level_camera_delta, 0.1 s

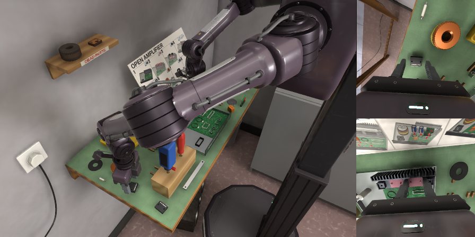R 68 765 888, 0 100 1, 52 -1 85, 38. L -172 769 480, 0 100 1, 23 -1 97, 52. Base. Camera 804, 0 69 72, 100 1 0

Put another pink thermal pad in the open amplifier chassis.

R501505500500500500495 L500500500 B500500500
